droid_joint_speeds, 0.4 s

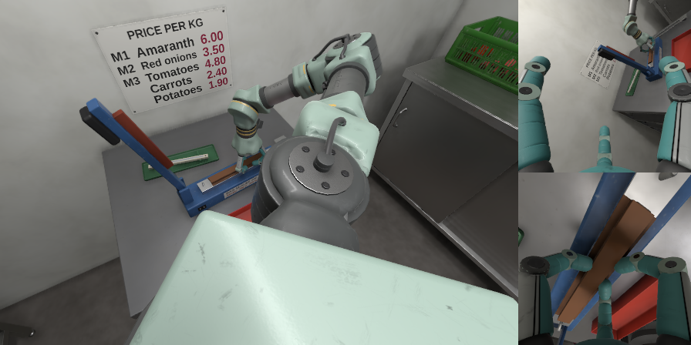R joints 99 100 -132 104 -120 68 28, 243 -577 71, 0 0 -100, -79 61 0, 29, tips 0 -25 132, 18 12 132, -18 11 131. L joints 90 52 -94 106 -15 48 141, 458 45 444, -9 -99 -7, -91 11 -41, 142, tips 0 82 147, 71 -41 147, -71 -41 147. Torso joints 480. Base. Head -73 51. Camera 47 -75 691, 19 -60 -77, -95 -30 0

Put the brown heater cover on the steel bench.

[-0.20, 0.04, 0.29, 0.06, 0.00, 0.11, -0.04, 0.90, 0.000, 0.000, 0.000, 0.000, 0.000, 0.000, 0.000, 0.000, 0.000, 0.00, 0.00, 0.00, 0.00, 0.00, 0.00, 0.00, 0.00, 0.000, 0.000, 0.000, 0.000, 0.000, 0.000, 0.000, 0.000, 0.000, -0.002, 0.000, 0.000, 0.000, 0.00, 0.00]
